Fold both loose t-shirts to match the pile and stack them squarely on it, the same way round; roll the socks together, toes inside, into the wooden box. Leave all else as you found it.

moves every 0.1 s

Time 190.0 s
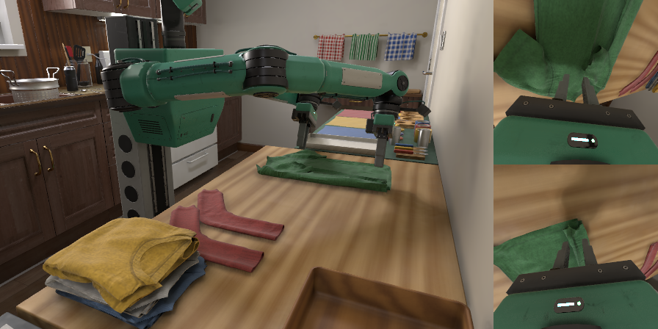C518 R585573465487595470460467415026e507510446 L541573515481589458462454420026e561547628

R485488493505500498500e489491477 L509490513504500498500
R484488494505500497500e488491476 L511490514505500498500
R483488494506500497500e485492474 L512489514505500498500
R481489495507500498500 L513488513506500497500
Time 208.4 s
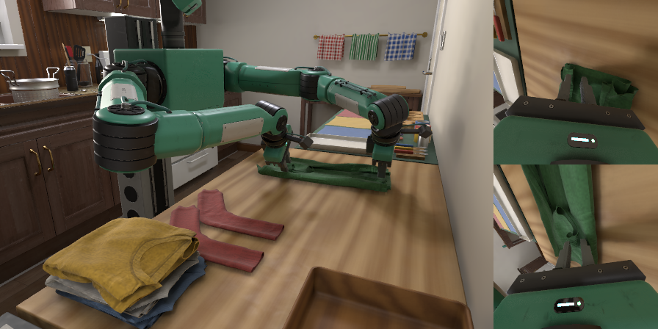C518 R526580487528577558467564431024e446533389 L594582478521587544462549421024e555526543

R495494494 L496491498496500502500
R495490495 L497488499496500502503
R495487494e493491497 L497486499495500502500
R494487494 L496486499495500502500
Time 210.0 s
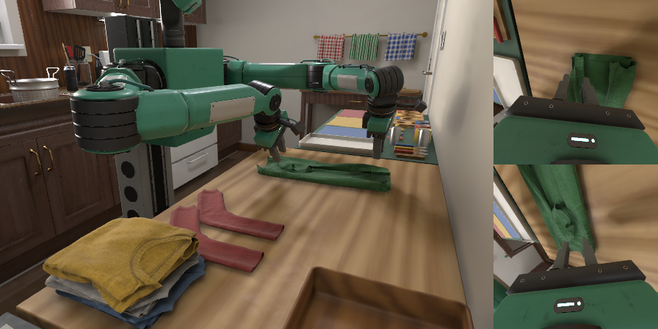C518 R521570481526581552453558433027e441525387 L591569483514596525450529418027e563521559

R493490498497507506500 L494487516493506505500
R493490498497507507500 L492488516493507506500
R494492499497507507500 L491490517493507506500
R494493500497508507500 L490492516493507505500
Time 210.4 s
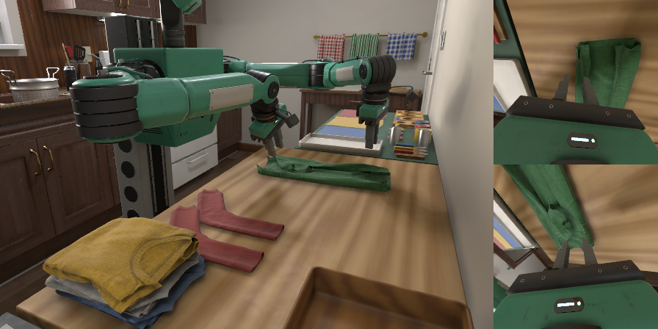C518 R518566480523586546440549437027e441521387 L587565490508599514440516422027e567521573

R494495501497509507500 L487494515493508505500
R494497502498510507500 L484496514494510505500
R494499503498511507500 L481499515495513503500
R494499504498513507500 L479500516496515502500
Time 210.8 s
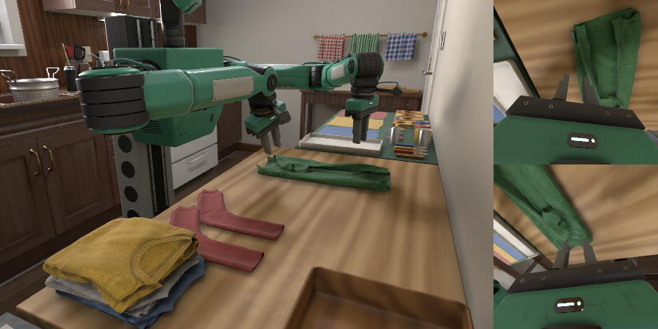C518 R515565481520590539426540446027e444517388 L580564496504600504426506433027e569524585

R494499504498513507500 L475499518497515502500e502501523
R495499504498513506500e508493503 L472499518497515501500
R494499504498513506500e508491503 L470499519496516501500
R494499504499513506500e509493505 L468499520496517502500
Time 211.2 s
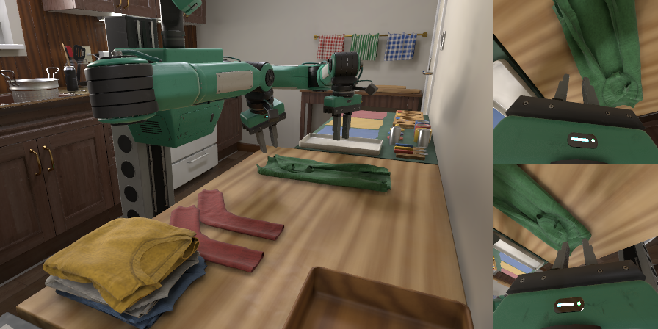C518 R513565482518593533413531462027e447514389 L568564504503600498412501452027e570525596

R495500505499514507500e509495503 L467500520497516502500
R495500504498514507500e511493505 L467499519497516502500
R495499504498514506500 L467499518496516502500
R495499505498514506500 L468500517496516502500
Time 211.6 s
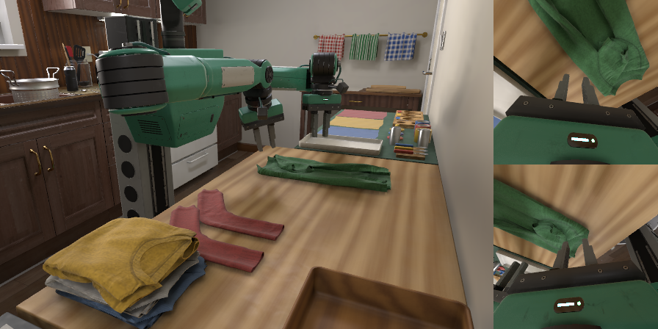C518 R511565484516595526404521482027e451511391 L553564513499600492403497476027e569527607

R495499504498513507500 L470499516497516502500
R495499504499513507500 L473499515497516501500
R495500504499513506500 L476500512497515501500
R496500504499512505506 L478500509497514501506
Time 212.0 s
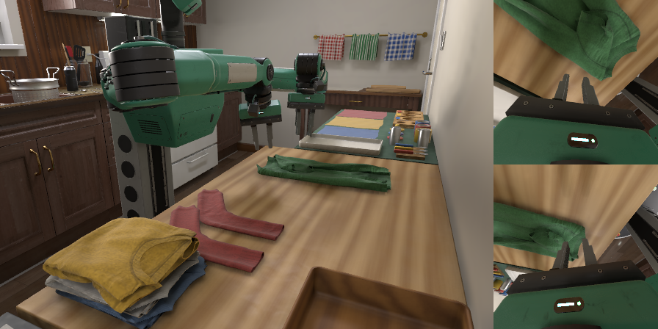C518 R509566485511597522401510502027e456508393 L542564519495599487400495500027e568530613

R497501504499511504500 L480501508497513500500
R497502504500510503508 L481503507498511499504
R497504505500510502500 L482504505499510499500
R498505505500510502504 L483505503499510499504
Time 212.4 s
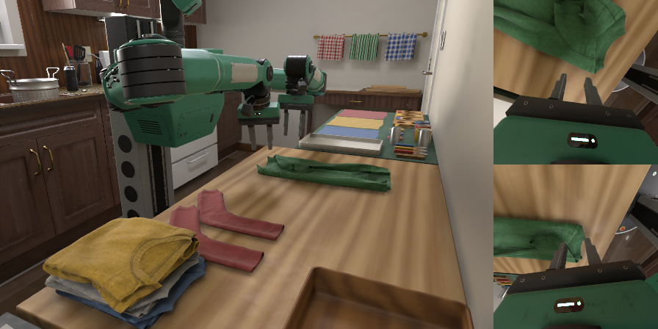C518 R509567487510597520402507516036e458508394 L535566521494599486401497516036e568532615

R498505505500510502500e507496505 L484507502498510499500
R498506506500509502503e507497504 L485507501498509500503
R498506506500508502500 L486507501499508500500
R499506505500508502503 L487507500499508499503
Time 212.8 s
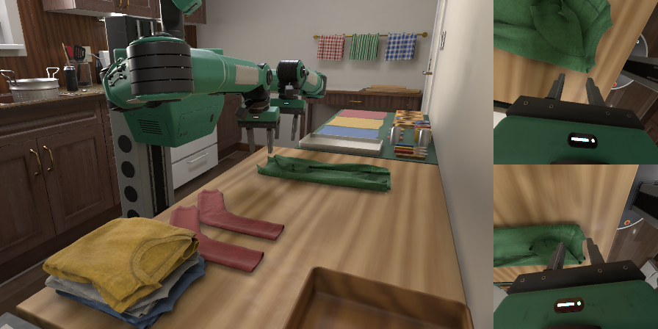C518 R508570490509598518405503532046e462507396 L528569522493598484405498531046e567534615

R499505504500508502500 L489507500498508499500
R499505504499507502500 L490506499498507499500
R499505504499506502500 L491505499499506499500
R499504504500505501500 L493505499499506500500
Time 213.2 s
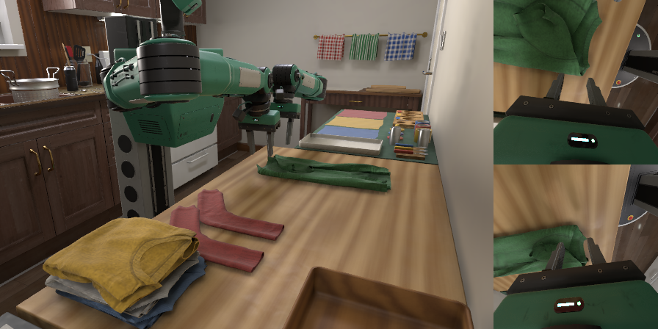C518 R508573491508598517409500541046e465507398 L524572521492598483409500541046e567536613

R499502502500503500500 L496503499
R499500501500501500503 L498500500500501500503
hold
hold
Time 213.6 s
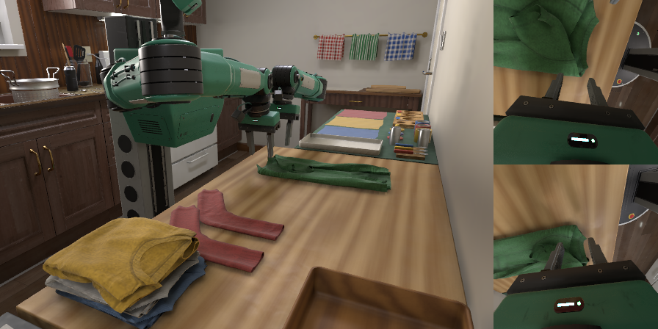C518 R508573492508598517410500543049e465507398 L523573521492598483410500543049e567537613

hold
hold
hold
hold
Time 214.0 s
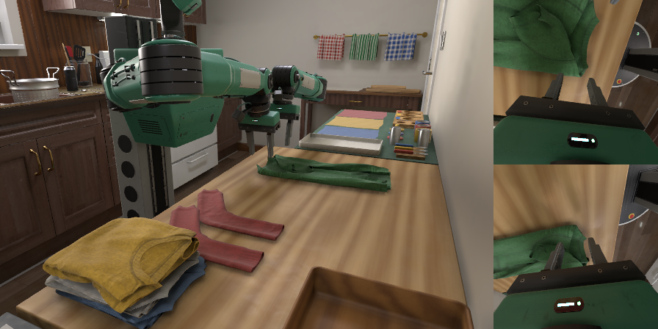C518 R508573492508598517410500543049e465507398 L523573521492598483410500543049e567537613

hold
R499500500 L499500500
hold
R499499500
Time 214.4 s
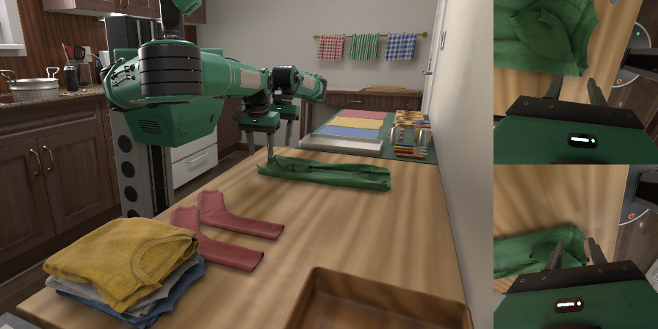C518 R508573491508598517410500543049e465508398 L523573521492598483410500543049e567537613

L499499500
hold
R499501500 L499500500
R499503500 L499503500
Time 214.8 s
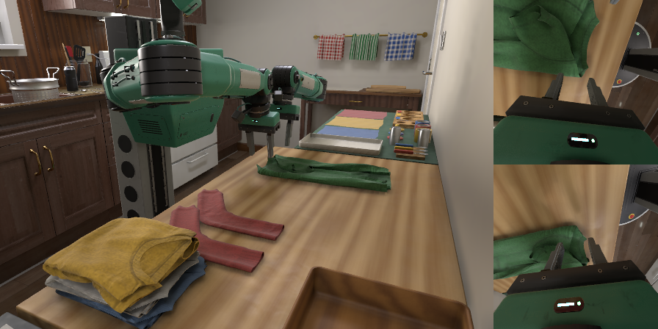C518 R508573491508598517410500543049e465508398 L523573521492598483410500543049e567537613

R500506501 L499506500
R500508501 L498508500
R500510501 L498510500
R500511501501500499500 L497511499499500500500
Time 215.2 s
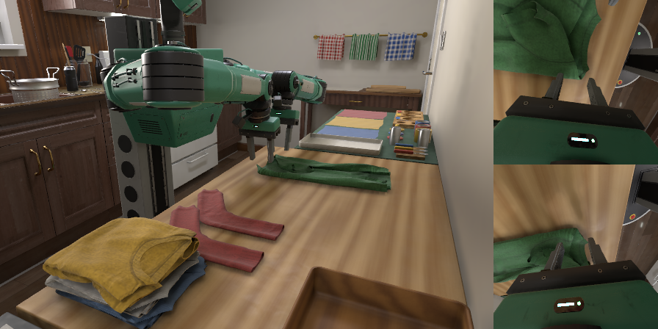C518 R508578492508598517410500543049e466510398 L523578520492598482410500543049e567539613

R500512501 L498512499
R500513501500500500497 L498513500500500500497
R500513501500500500500 L498513500
R500512501 L498511499499500500500
